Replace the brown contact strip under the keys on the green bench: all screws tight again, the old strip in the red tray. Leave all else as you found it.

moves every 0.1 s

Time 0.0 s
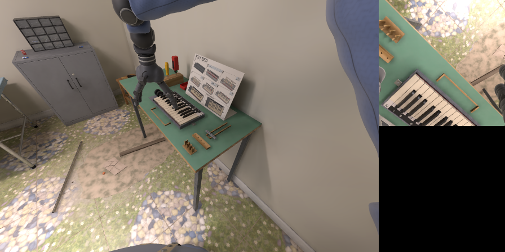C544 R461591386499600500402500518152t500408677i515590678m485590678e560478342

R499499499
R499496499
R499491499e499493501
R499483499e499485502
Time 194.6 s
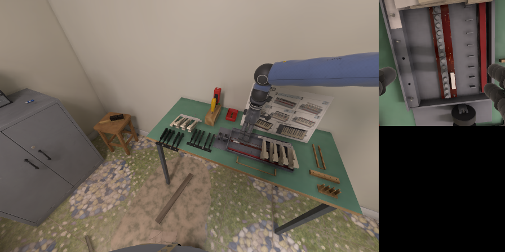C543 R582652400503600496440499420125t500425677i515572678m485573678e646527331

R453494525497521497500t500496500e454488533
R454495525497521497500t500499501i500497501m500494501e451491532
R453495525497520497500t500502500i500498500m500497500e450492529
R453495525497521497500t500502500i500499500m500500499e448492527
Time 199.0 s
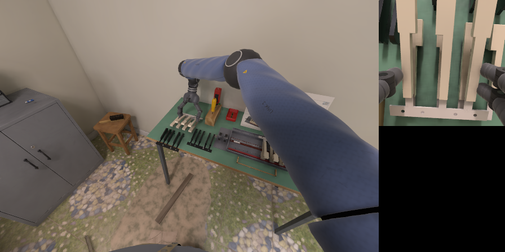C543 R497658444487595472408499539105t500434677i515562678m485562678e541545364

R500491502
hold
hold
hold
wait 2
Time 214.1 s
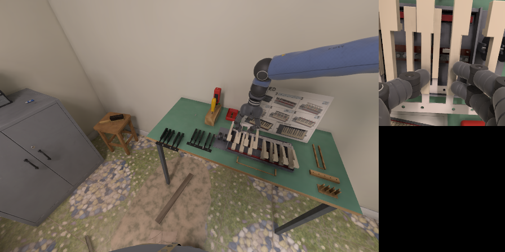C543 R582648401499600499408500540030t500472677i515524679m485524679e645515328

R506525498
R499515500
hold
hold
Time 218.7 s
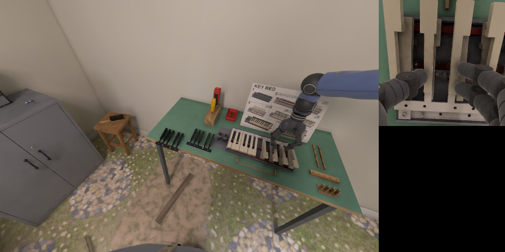C543 R628658378493598484408500540038t500469676i515530678m485529678e671525302

R498504499
hold
hold
hold
R499500500t500504500i500495500m500495500
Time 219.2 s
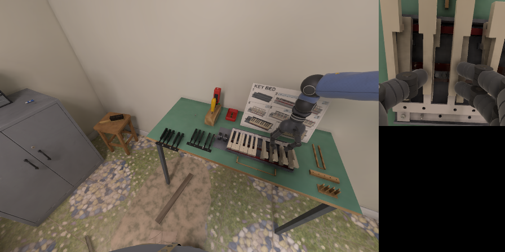C543 R628658378493598484408500540038t500469676i515530678m485529678e671526302

hold
Rt500504500m500495500
Rt500504500i500495500m500495500
Rt500499500i500495500m500495500
Rt500502499i500498499m500497499
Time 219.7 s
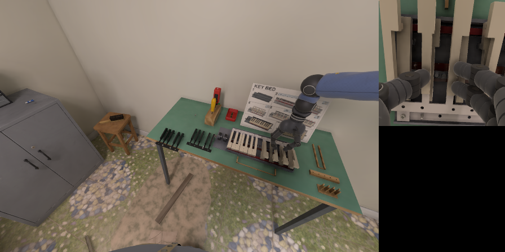C543 R628658378493598484408500540030t500472677i515525678m485524679e672526302

Rt500509498i500494498m500494498
Rt500516495i500491496m500490496
R499498500t500517494i500489496m500488495
R499495501m500488496
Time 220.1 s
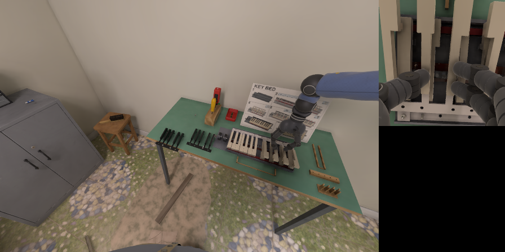C543 R628658378493598484408500540030t500472677i515524678m485524678e671525302

R500491502
R500489502
R500487502
R500485503
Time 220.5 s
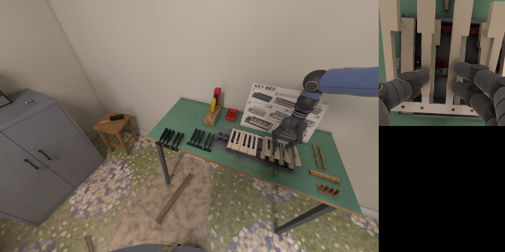C543 R628653379493599484408499540030t500472677i515525678m485524678e672524301

R500488502
R499494501499500499500
hold
hold
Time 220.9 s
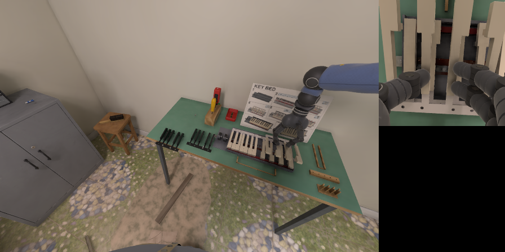C543 R628650379493598484408501540030t500472677i515525678m485524678e671522301

hold
R495495502502500499500
R490491505505500498500
R485499508508499496500e503498494
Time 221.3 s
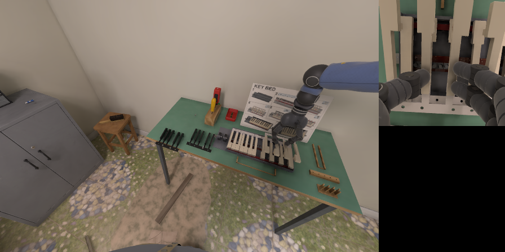C543 R626649381496599489408500540030t500472677i515525678m485524678e671521300

R483511510509499495500
R487517508508500495500
R493516504506500497500
R497510501
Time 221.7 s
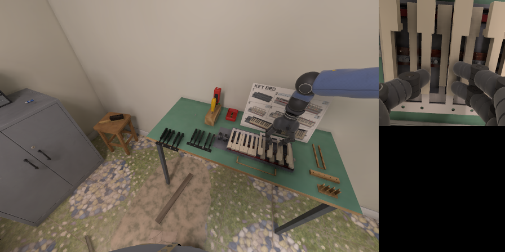C543 R622655384502600499408502540030t500472677i515525678m485524678e671523302

hold
hold
hold
R499506501501500500500
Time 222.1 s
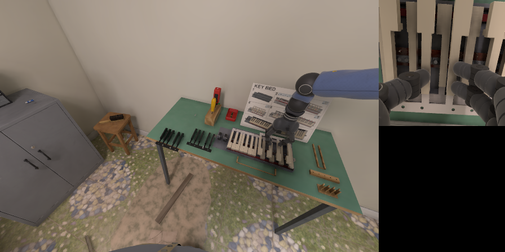C543 R622656384501600500408501540030t500472677i515525678m485524678e671523302

R499512501501499501500e508516494
R499512500e509519493
R499510500e507518495
R499509500
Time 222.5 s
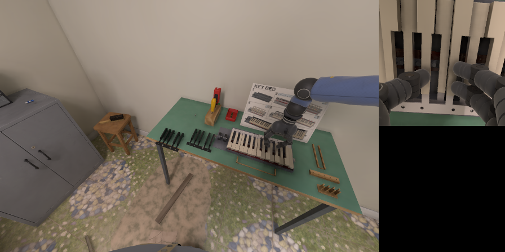C543 R621661384500600500408500539030t500472677i515525678m485524678e672530302

R499507500
R499505500
hold
hold
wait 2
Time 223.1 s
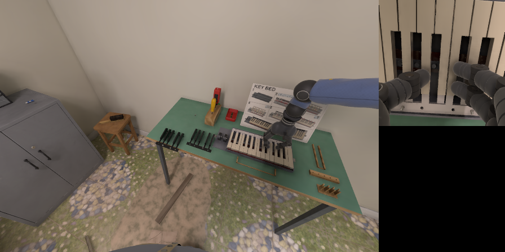C543 R622663384500600500408500539030t500472677i515525678m485524678e673532302

R499499500t500511497i500494498m500493498
R499498500t500485504i500518503m500518503
R499497500t500456502i500538504m500546502
R499495500t500448500i500543502m500543502
R498486500t500455496i500546497m500540498
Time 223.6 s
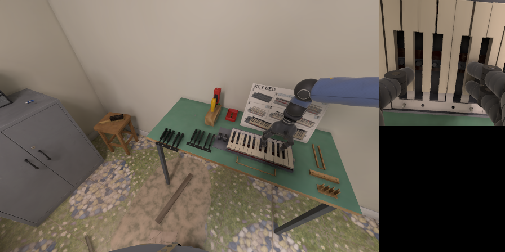C543 R622661384500600500408500539096t500437680i515554682m485557682e673531301

R496477501500499499500t500479496m500525495
R484473507499491500500t500493498i500514497m500514497
R470476513498482500500t500499500i500504499e485482516
R461483517497477499500
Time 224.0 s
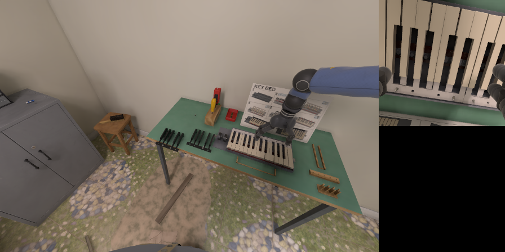C543 R615651387500600500403500525141t500417676i515581678m485580678e669524305

R457490519497475499500
R456495519497474500500
R457497519498474500500e471492530
R456497518498474500500e469490529
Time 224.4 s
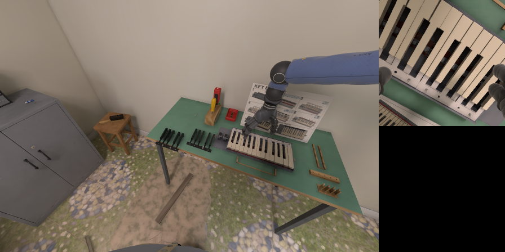C543 R596648395502600496401501486141t500417677i515581678m485581678e654519321

R456497518498474500500t500501500e468491528
R455498515498474500500
R454499511498474499500
R453500506499474498500
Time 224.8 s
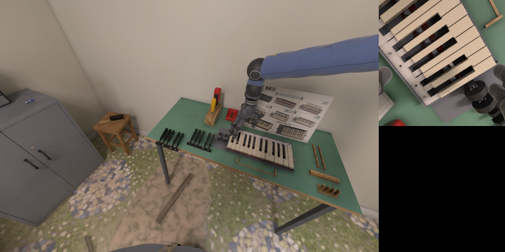C543 R576647401505600494415501447140t500418677i515581678m485581678e637516334

R452501502500474498500e468491519
R452501500501474498500
R451501499501474497500
R452502499500474497500
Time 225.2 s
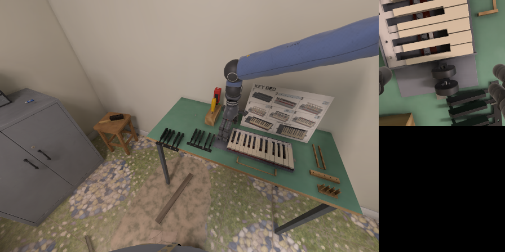C543 R555648401511599497443504418140t500418677i515581678m485581678e619512344

R452502499500474498500e464492515
R452502499500474498500e464490513
R452501499500474497500
R452502499500474497500
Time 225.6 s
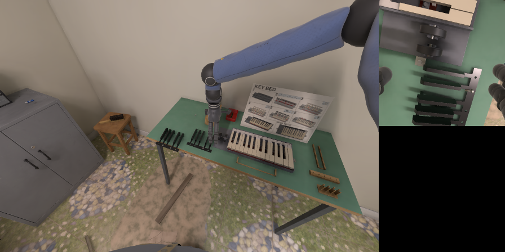C543 R534649401516599502481505402140t500418677i515581678m485581678e600509352

R452502499501474498500
R453502499501474498500e465492506
R453502499500474498500e462491505
R452503499500474498500
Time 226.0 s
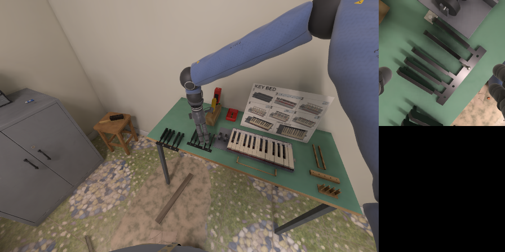C543 R513650400517598509522506403140t500418677i515581678m485581678e580506356

R453503499500474497500
R453503500500474498500
R452504500500474498500
R453505499501474498500e464496500
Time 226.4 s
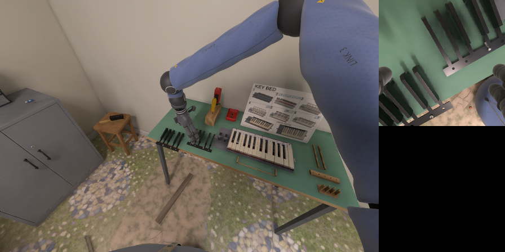C543 R493651400516597516559503419140t500418677i515581678m485581678e562505357

R452506499501474498500e464495498
R454507500501475498500e469500499
R456510500500475498500e480516505
R466513500500480498500e490521507
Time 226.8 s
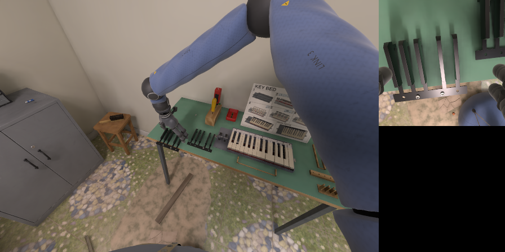C543 R472654399512597522586501449140t500418677i515581678m485581678e546508358

R476515500500487499500e496520506
R487509500501494500500e502512504
R496503500
hold
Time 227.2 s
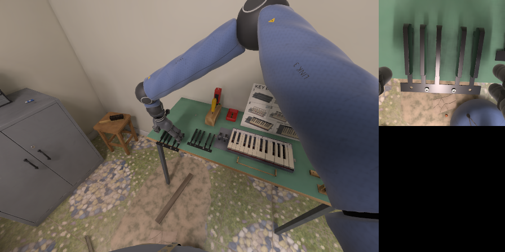C543 R466658399511597524591500459140t500418677i515581678m485581678e543514359

hold
R499501501
hold
R499502501
R499502501
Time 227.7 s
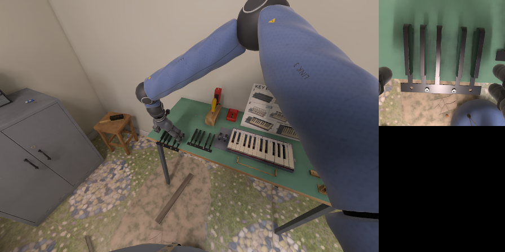C543 R466658399510597524591500459140t500418677i515581678m485581678e543514359

hold
hold
R501512503499499499500
R503523505e508523507
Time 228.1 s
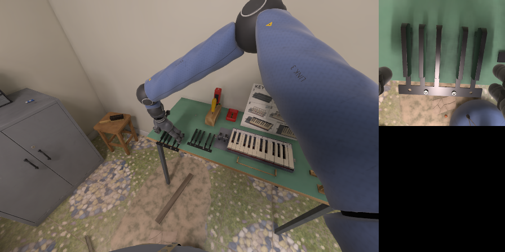C543 R466662400511597523592499460140t500418677i515581678m485581678e542515360

R503525506e514532509
R502520506e516530508
R500511502e512519505
hold
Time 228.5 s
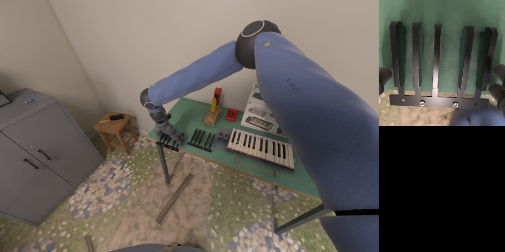C543 R467668401511597523592499460140t500418677i515581678m485581678e546528363

R499500500
hold
hold
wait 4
Rt500505500i500495500m500495500
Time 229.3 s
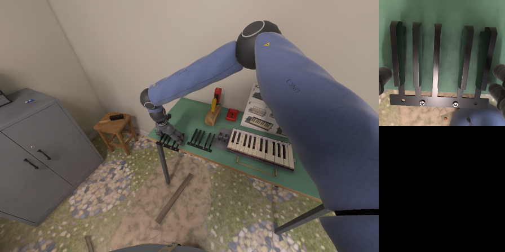C543 R467668401511597523592499460140t500419677i515581678m485581678e546528363

hold
Ri500495500m500495500
Rt500502500i500496500m500495500
Rt500497500i500495500m500501500
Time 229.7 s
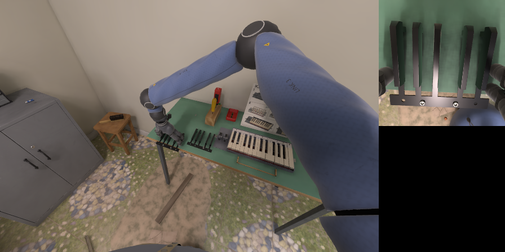C543 R467668401511597523592499460130t500422676i515575678m485575678e546528363

Rt500501501i500499500m500498500
Rt500508502i500496501m500494501
Rt500515503i500493502m500489502
R500501500i500491502
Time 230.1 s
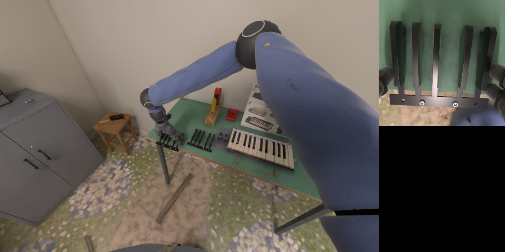C543 R467668401511597523592500460128t500423677i515574679m485574678e546528363

Rt500515501i500489501m500488501
R499499500
R499496499
R498492499
